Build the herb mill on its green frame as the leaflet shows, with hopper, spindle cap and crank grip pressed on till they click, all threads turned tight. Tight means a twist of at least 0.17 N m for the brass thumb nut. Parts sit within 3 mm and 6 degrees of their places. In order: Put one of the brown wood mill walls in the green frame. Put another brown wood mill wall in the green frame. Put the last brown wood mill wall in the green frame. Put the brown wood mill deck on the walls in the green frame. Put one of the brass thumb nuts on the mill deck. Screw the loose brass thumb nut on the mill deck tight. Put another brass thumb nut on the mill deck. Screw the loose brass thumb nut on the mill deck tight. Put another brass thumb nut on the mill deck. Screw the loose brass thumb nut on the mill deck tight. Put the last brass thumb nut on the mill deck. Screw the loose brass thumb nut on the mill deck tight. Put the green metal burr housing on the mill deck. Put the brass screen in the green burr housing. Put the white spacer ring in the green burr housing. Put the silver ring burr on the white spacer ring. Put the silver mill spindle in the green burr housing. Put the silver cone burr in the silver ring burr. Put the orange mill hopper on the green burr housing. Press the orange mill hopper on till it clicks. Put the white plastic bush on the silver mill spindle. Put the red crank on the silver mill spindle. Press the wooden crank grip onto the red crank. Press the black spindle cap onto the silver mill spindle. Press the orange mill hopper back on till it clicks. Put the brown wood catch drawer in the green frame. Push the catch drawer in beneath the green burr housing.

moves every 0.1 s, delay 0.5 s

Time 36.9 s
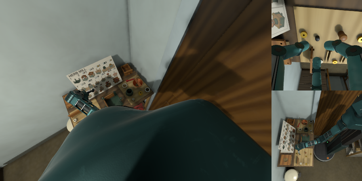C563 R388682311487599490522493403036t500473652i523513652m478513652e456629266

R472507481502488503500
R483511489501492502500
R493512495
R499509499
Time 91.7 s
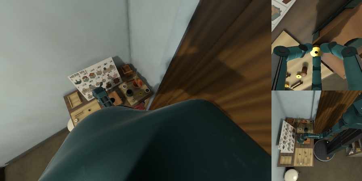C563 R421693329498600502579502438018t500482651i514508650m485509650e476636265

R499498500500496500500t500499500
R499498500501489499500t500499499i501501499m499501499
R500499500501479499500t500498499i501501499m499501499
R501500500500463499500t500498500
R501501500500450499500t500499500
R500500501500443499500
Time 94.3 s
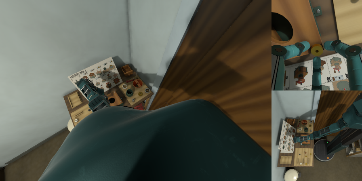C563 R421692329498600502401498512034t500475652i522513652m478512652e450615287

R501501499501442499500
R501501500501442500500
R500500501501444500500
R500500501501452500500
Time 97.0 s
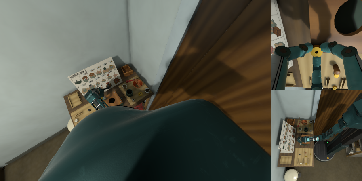C563 R421693329498600502498502400019t500482652i515509651m484509652e470635265

R499499501498555501500
R500499501499555501500
R500499501499555501500
R500499501499555502500
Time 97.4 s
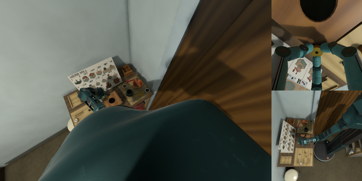C563 R421693329498600503422500437018t500483651i515508651m485509651e457626275

R500498501499555502500
R500499501499555502500
R500499501499556502500
R500499501499556502500
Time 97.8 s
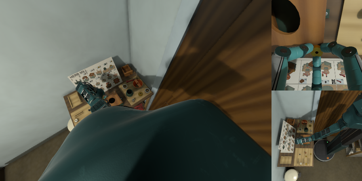C563 R421693329499600502400499500018t500483651i515509651m485509651e451618284

R501499501499556503500
R501499502499556503500
R501499501500555503500
R501499501500555502500
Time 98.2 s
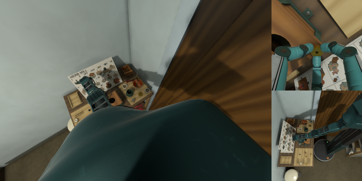C563 R421693329500600502435498576018t500483651i515509651m485509651e450609295

R501499501500556502500
R501499501500556503500
R501499501501556503500
R501498501501556502500
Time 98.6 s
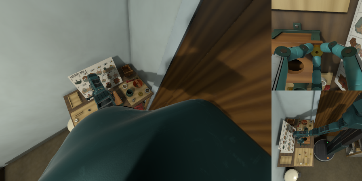C563 R421693329500600502507498600018t500483651i515509651m485509651e460617293

R501498501500556502500
R501499501500556502500t500523487m527483480
R501498500501556502500
R501498500502554502500
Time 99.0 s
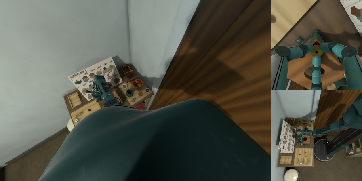C563 R421693329500600501568499573018t500483651i515509651m485509651e468625285

R500498500502545502500i473484481m527483480
R500498500501534502500i474484481m527483481
R500498500501520501500i474484481m527483481
Ri474484481m527483480
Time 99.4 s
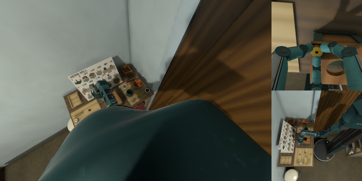C563 R421693329500600500600500505018t500483651i515509651m485509651e474633274

Ri474483481m527483480
Ri474483481m527483480
Ri474483481m527483480
Ri474483481m527483480
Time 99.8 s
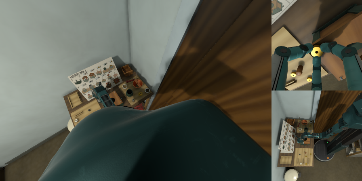C563 R421693329499600501581502441018t500483651i515509651m485509651e476636265

R500497500i474483481m527483480
R501497500i474483481m527483480
Ri474483481m527482480
Ri474483481m527482480
Ri474483481m527482480
Ri474483481m527482480
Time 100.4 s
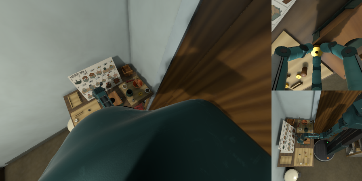C563 R421693329499600502579502439018t500483651i515509651m485509651e476636265

Rt500512494i486491492m515490492
Rt500501500i499500500m501500500
R501496500500499500500t500499500i501500500m499500500
R501496500500498500500t500499499i501501499m499500499
R501498500500493500500t500499499i501501499m499500499
R500500500500484500500t500498500i502501500m499501500
R500501499500471499500t500496500i503502500m497502499
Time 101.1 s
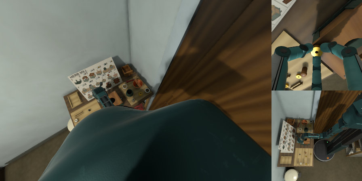C563 R421693329499600502579502439019t500482652i515509651m484509652e477636265

R500501499501456499500t500497500m498501500
R500500500501446499500t500498500i503501500m498501500
R500499501501442499500t500498501i502501501m498501501
R500499501500442499500t500498501i502501501m498501501
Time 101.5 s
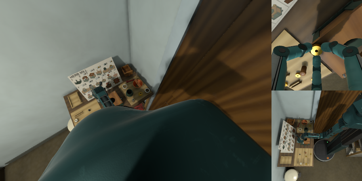C563 R421692329498600502582502442023t500480651i517510651m482510652e476636265

R500500501500442499500i502501501
R499500501500441499500t500499500
R499500500500441498500
R499499500501442498500
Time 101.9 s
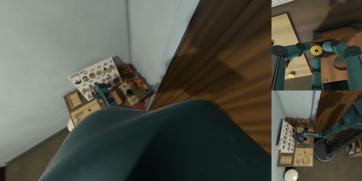C563 R421692329499600503600501504030t500477652i520512651m480512651e474633274

R500499500501442498500
R500500500500442498500
R499500499500442498500
R499499499501442499500
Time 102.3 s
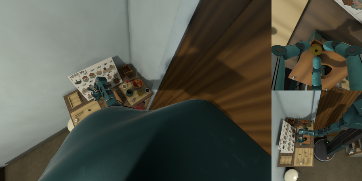C563 R421692329498600503572499569033t500475652i522512652m478512652e469627284

R500499500501442499500
R500499500501442498500
R499500499501442498500
R499500499501442498500
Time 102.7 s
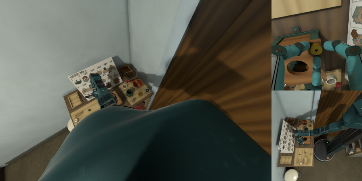C563 R421692329498600502488498599034t500475652i522513652m478512652e455613295

R500500499501442499500
R500500500502442499500
R500501499502442499500
R500501499502441499500
